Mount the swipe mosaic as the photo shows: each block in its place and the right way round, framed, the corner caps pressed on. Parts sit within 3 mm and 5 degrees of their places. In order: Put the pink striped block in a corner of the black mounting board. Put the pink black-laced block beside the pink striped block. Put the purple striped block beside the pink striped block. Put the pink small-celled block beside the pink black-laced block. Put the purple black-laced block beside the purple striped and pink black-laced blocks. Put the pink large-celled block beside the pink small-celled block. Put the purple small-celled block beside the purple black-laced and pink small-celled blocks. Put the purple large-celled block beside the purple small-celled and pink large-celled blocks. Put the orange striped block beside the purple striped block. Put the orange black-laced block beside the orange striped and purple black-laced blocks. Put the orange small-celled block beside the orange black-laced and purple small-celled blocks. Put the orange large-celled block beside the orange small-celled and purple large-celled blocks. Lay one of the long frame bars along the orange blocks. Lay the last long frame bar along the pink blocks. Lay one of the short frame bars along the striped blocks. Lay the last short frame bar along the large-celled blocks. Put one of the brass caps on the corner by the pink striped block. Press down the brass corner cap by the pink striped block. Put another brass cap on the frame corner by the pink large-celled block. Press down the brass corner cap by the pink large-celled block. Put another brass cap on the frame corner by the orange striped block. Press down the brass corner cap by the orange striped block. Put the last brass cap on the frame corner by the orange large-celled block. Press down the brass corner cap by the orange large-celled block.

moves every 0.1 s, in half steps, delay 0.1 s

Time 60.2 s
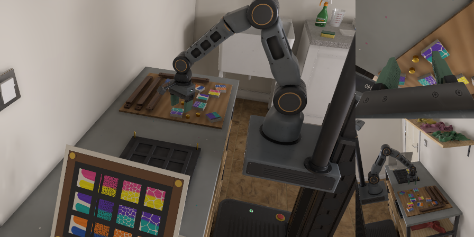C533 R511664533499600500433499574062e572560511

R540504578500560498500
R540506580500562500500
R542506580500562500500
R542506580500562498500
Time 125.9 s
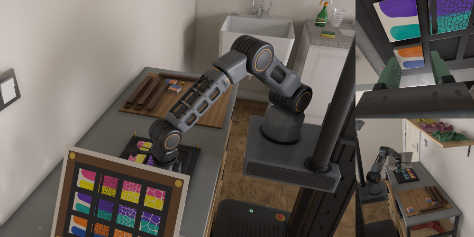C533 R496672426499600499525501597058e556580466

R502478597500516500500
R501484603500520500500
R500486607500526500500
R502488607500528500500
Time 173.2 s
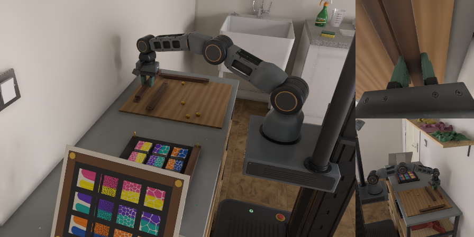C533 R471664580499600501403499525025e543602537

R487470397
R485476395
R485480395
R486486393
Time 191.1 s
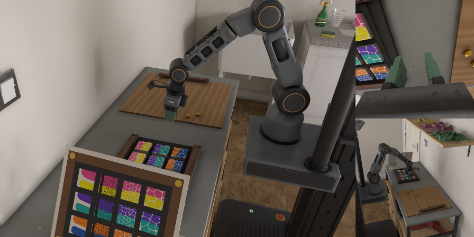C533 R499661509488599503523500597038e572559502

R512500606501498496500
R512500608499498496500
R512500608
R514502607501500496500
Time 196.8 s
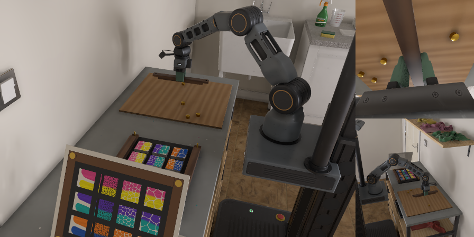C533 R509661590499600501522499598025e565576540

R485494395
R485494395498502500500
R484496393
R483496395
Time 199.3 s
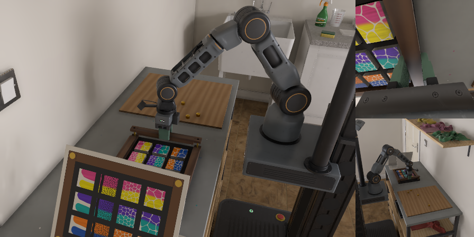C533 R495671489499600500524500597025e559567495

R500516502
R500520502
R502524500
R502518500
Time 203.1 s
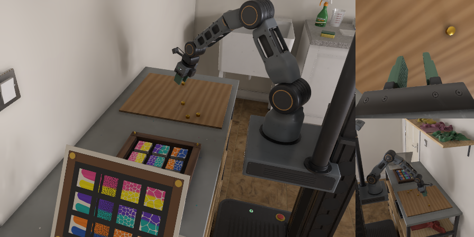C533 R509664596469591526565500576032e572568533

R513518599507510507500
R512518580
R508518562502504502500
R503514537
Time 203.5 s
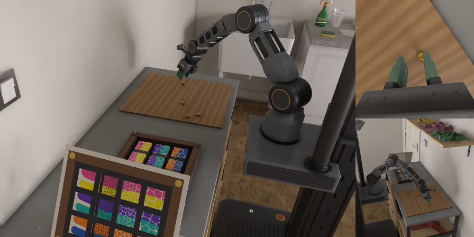C533 R512668616467589531569500572032e571575544

R500506514
hold
hold
hold
R500518500
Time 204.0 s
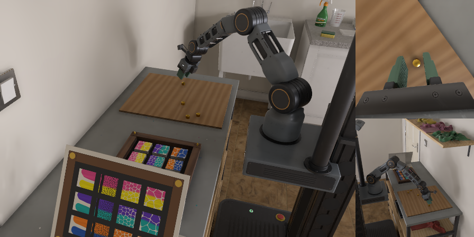C533 R512669619467589532570500572032e571578547

R500534500
R500538500
R500530500502500500468
R500522498
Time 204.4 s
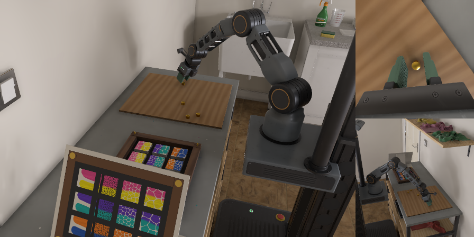C533 R512675619467589532570500572032e570580549

R500512500
R500504500
hold
hold
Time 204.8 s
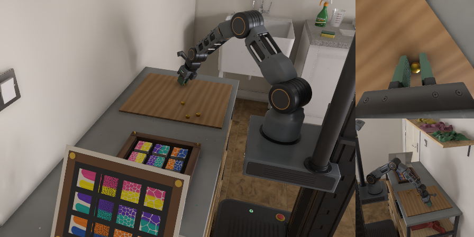C533 R512678619467589533570500572018e569582550

hold
hold
hold
R500480500
R499458496
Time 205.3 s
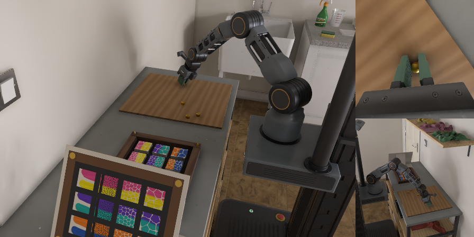C533 R512677619467589532570500572017e569582550

R491452473
R483460447500498500500
R473468426500492498500
R465474409498488500500
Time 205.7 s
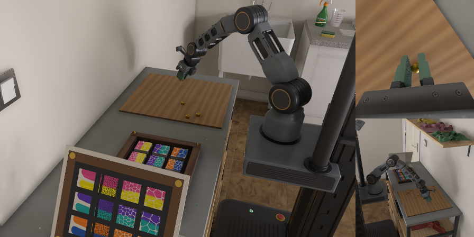C533 R509668611467589532569499573017e570576544

R464480403498486500500
R462484400500482500500
R463486398500480500500
R463488396500480500500
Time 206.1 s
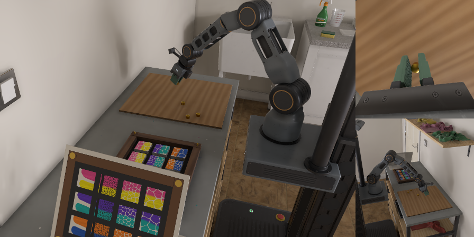C533 R502664590463589528560499580017e570569533

R465490399498480500500
R463492398498478500500
R463492398500478500500
R463494396500478500500
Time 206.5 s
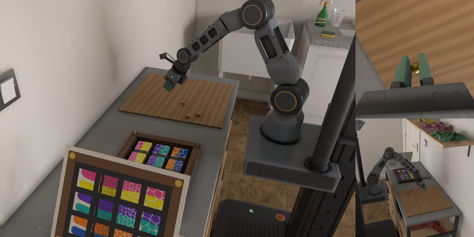C533 R494662567460589522546499589017e570564523

R463494398498480500500
R463494398498480500500
R463496396500478500500
R463498396500480502500
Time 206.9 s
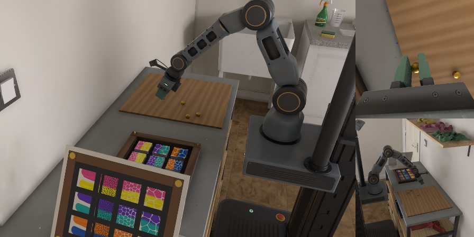C533 R486661545457589515532499595017e569563515

R465498399498480502500
R463498396498478500500
R463498396500480500500
R463498396500480500500
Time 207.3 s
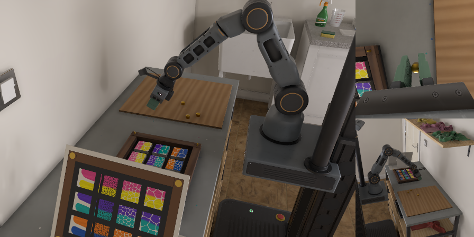C533 R478660522455589508517500599017e566563508

R465498397500478500500
R463500396500478500500
R463502398498480500500
R465502399498480500500
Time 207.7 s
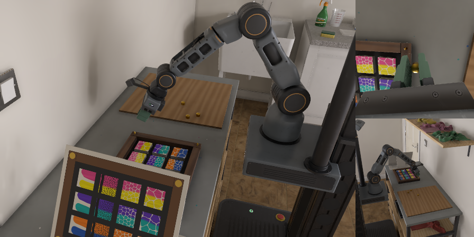C533 R470660499454589502502499600017e562565500

R465500397500480502500
R465502397500478502500
R465502399498480500500
R465504399498480500500
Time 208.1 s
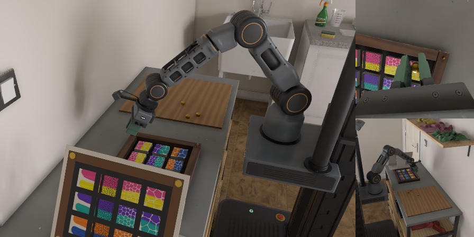C533 R463660477454589494486499599017e556570493

R463504396500478500500
R465504399500480500500
R465506397500480500500
R465508399500480502500
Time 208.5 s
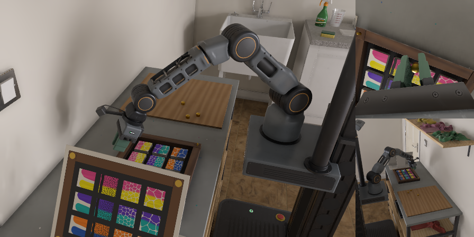C533 R455661454456589487471499596017e550578484

R464508401498480502500
R466510401498484500500
R468512407500488500500
R471514416500492502500
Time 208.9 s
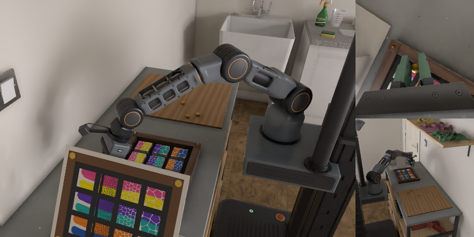C533 R448663432459589482459500591017e543591474

R476514434
R482510455
R489506478
R497502494
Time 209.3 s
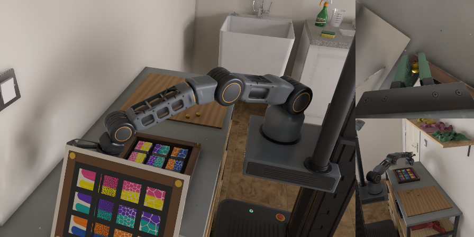C533 R443666419458589480457500590017e539607467

hold
hold
hold
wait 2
R502500502
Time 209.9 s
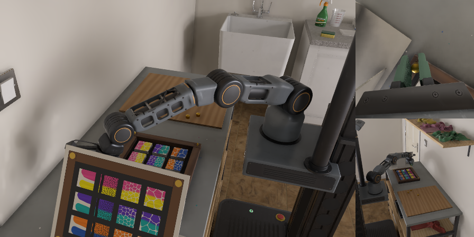C533 R443666419458589480457500590017e539608466

hold
hold
hold
R500508500
R500516500500498500500
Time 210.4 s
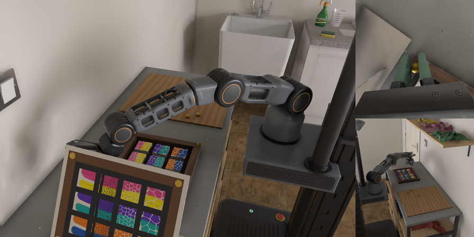C533 R443666419458589480457500590017e539608466

R500518500
R500512500
R500508500
R500506500
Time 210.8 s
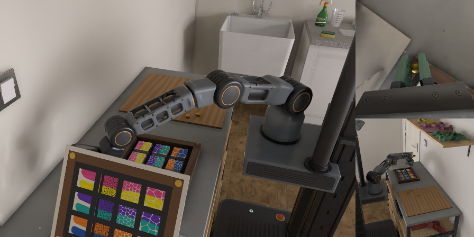C533 R443669419458589480456500590017e538609466

hold
hold
hold
hold
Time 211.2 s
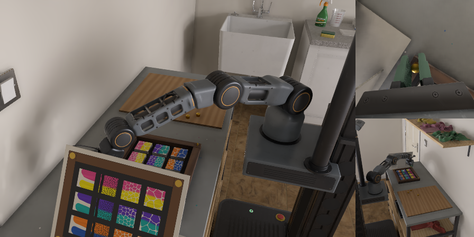C533 R443670419458589480456500590017e538609466

R500504502
R500508502500500500510
hold
hold
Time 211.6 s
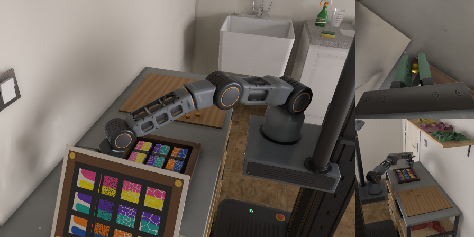C533 R443671419458589480456500590017e538610466

hold
R500496500
R500484498
R500474498
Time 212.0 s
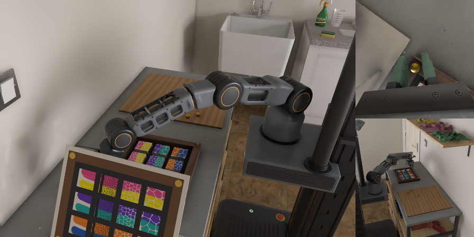C533 R443671419458589480456500590027e538610466

R496476498
R492488497
hold
hold
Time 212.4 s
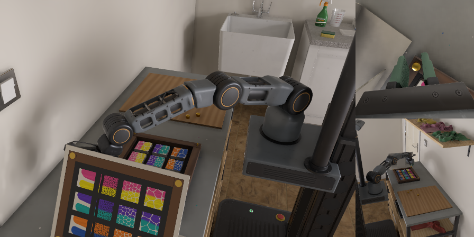C533 R442667419458589480456500590027e538610466

hold
R500500500500500500473
hold
hold
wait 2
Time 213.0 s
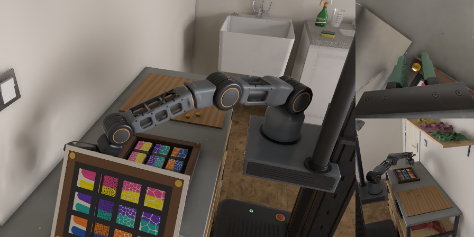C533 R442667419458589480456500590023e538611466

hold
hold
hold
R500502500
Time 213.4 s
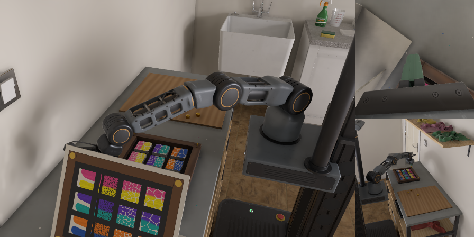C533 R442667419458589480456500590000e538611466

R500508500
R500512500
R500512500
R500516500
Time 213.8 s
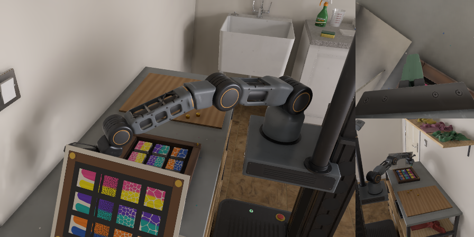C533 R442668419458589480456500590000e538611466

R500528500
R500540500
R500552502
R500556502
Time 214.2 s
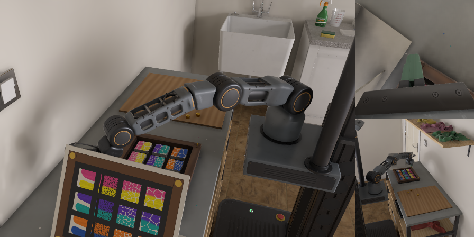C533 R442669418457588479456500590000e538611466

hold
hold
R500530500
R500504500
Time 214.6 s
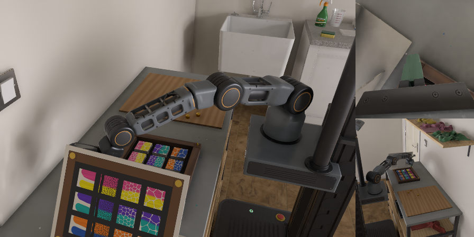C533 R442668418456587479456500590000e538611466

R500492500
R501480506500500500532
R511470528500502500500
R523472553500502498500
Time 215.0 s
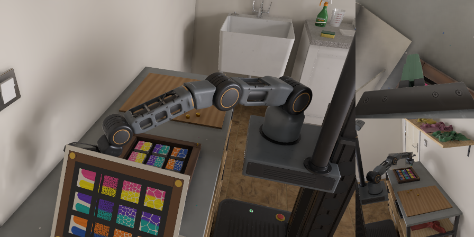C533 R442667419459589480456500590000e538610466

R537476575502504496500
R545482590503508494500
R548488597503510492500
R548492599503510490500
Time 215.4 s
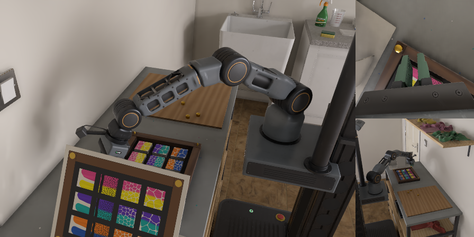C533 R449662434460590482459500591018e544590474

R548494599506512489500
R548496599506512489500
R548498599504512488500
R547498601504512488500
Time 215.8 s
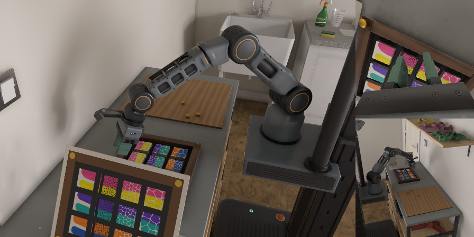C533 R460660455465593488467500594032e550577483

R546498599503512490500
R548500599503512490500
R548502599504512488500
R548502599504510488500
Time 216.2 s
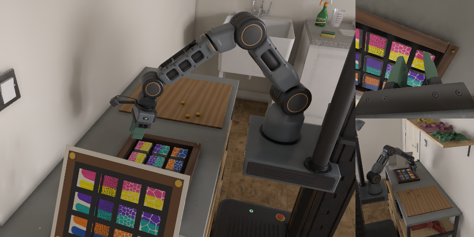C533 R470660477471595493475500597032e557570492

R546502599504510488500
R547502601502512488500
R548504599502512488500
R548506599503512490500
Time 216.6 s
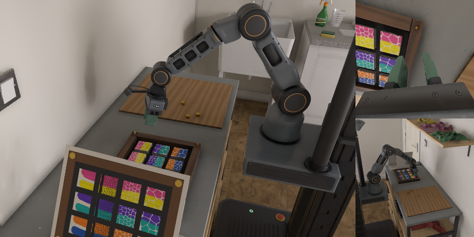C533 R480660498478598496483500599032e562565500

R548508597503512490500
R548508597502512488500
R548508599502512488500
R546508597501512490500
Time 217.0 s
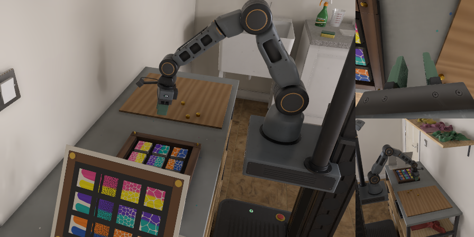C533 R491662520486599499492500600032e565563508

R546510597501512490500
R548512597501510490500
R548516597499510490500
R546518595499510490500
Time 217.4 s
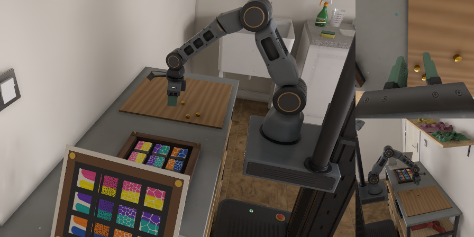C533 R501664541493600500501500600032e567564516

R541522588501508492500
R538524580501506494500
R529522560
R519520541
